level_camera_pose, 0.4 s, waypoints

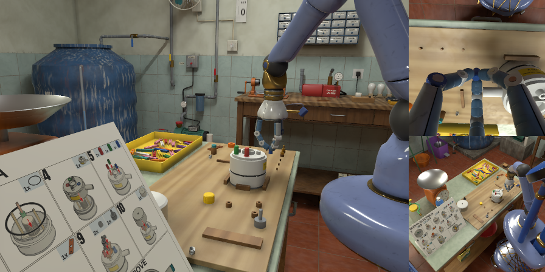R 213 267 935, 1 100 1, -74 1 -67, 8, tips 0 -14 145, 10 5 145, -9 6 145. Base. Camera 371, 0 25 97, 100 -1 0
R553567484501600501426501433008t500500500i500500500m500500500 B500500500

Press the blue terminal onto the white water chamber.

R538555472501600500426501433000t500508496i489494493m511494493
